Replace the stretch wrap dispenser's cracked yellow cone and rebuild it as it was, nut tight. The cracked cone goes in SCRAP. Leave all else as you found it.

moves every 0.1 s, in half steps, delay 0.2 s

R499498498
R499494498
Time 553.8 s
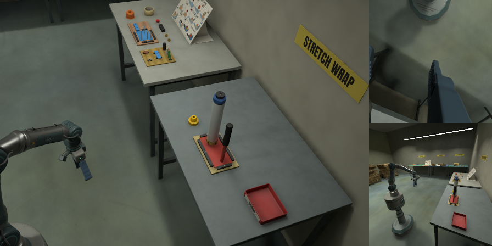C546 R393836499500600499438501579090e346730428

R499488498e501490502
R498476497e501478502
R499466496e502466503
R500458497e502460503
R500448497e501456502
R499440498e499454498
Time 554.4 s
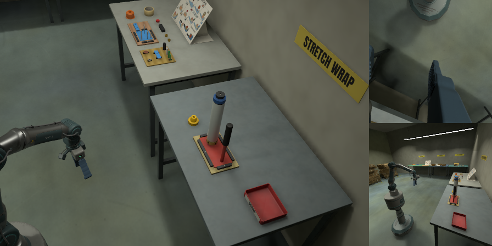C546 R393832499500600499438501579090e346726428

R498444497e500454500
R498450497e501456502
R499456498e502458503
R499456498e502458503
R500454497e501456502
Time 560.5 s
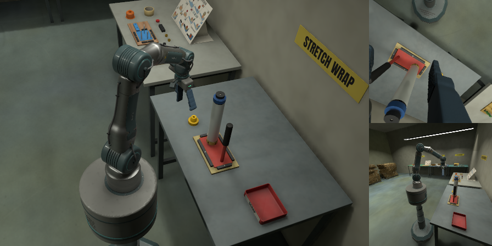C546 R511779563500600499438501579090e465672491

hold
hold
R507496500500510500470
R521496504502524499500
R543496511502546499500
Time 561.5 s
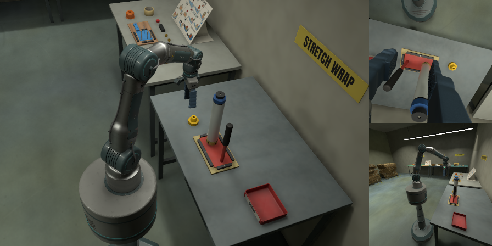C546 R525778568501600500486500599060e472675498

R559494516502596496500
R559494516504596495500
R559494516504596495500
R559494516505596496500
R561494515505596496500
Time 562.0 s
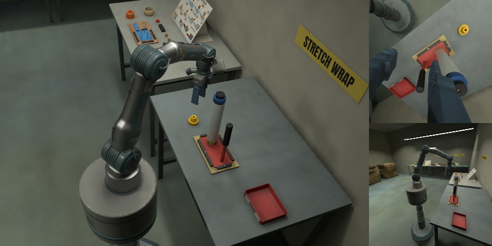C546 R539778572504600500558498581060e479679503

R562494516504596495500
R565494517502596496500
R568494517503594498500
R569494519503588498500
R565494517502578496500
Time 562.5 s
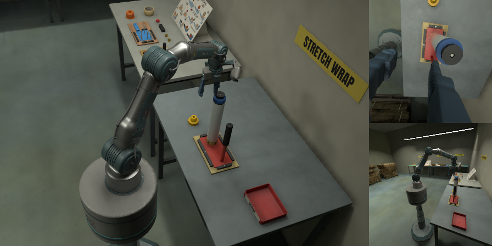C546 R555777577507600498599493510060e488685510

R548496511502556496500
R532496506502536496500
R513496500502516499500
R502496499
hold
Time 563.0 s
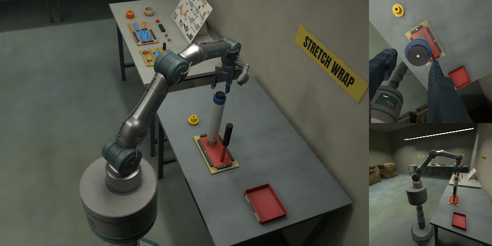C546 R570776581507600496588492452060e498694517

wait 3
R498496497
R496496495
hold
R498496497
hold
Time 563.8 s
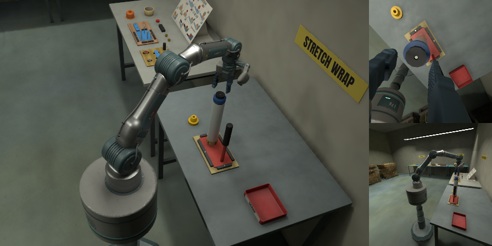C546 R570776581507600496587492451060e498694517

R499500498500502500500
R498510497
R495522496500504500500
R493538498502506499500
R493548498
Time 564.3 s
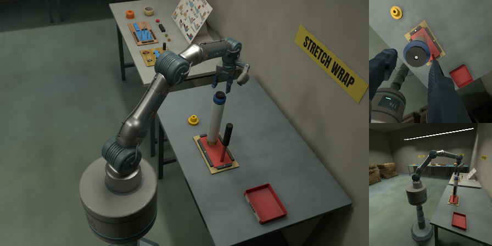C546 R570777581507600496586492450060e498694517

R494542499499502498500
R497528500499502498477
R496512501
R494502499
R496496498501498502500
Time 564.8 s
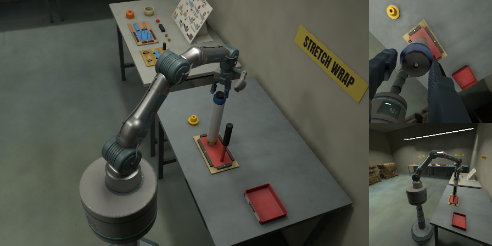C546 R569787581508600495584491447060e499695519

R498496497501494502500
R499496498500490500500
R499496498499488498500
R499496498499490498500
hold
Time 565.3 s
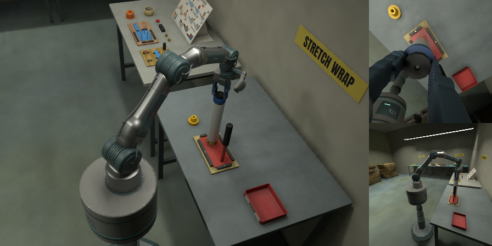C546 R569787582507600496586492449047e499695519

hold
R503496508499450498500
R504496519500400497500
R501496524500372497500
R496496525500370497500
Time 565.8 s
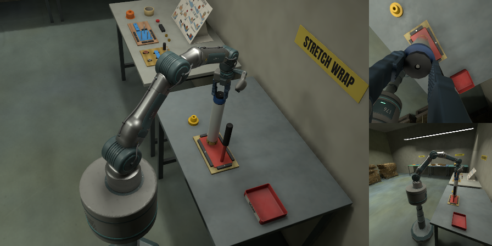C546 R569787582508600497592492462047e499695519

R490496523500370497500
R484496519502372496500
R479496516502372496500
R476496511502372496500
R474496505503372498500
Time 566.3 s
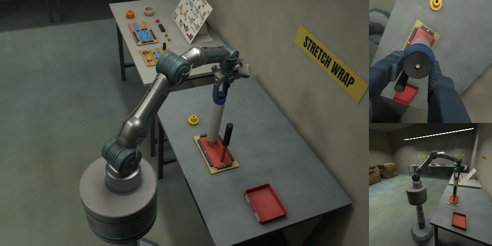C546 R568787589505600506566493575046e499696519

R473496500503374498500
R472496493503374498500
R473496488503372500500
R477496482503372500500
R480496477501372502500
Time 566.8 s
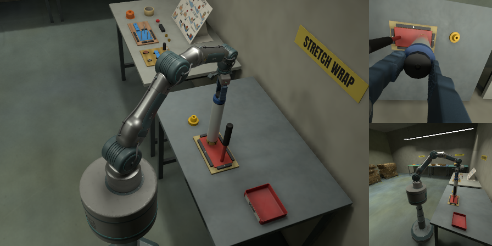C546 R562787590498600507472493596046e499695519

R487496472501372502500
R491496472500372500500
R497496470500374500500
R504496469498374501500
R510496470497372500500
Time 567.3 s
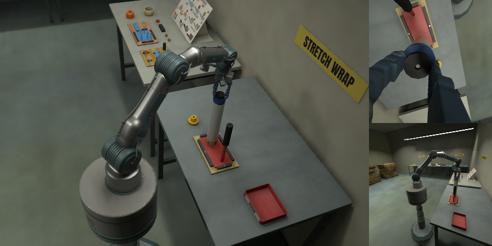C546 R558787586492600502402492515046e498695518

R515498474499372498500
R520498477499372498500
R524496482498372497500
R526496488498374497500
R528496494499374496500
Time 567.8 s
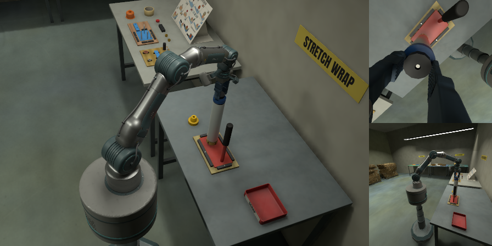C546 R561787579495600493453492412046e499695518

R527496500500372497500
R525496504499380496510
R516496501500422497500
R508498497500468497514
R501498494
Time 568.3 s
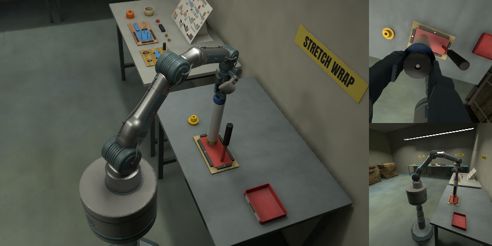C546 R567787579503600493548492413046e499695519

R496498495499510498500
R487496490500552500500
R478498484500596500500
R471498484501622502500
R467498492501628502500
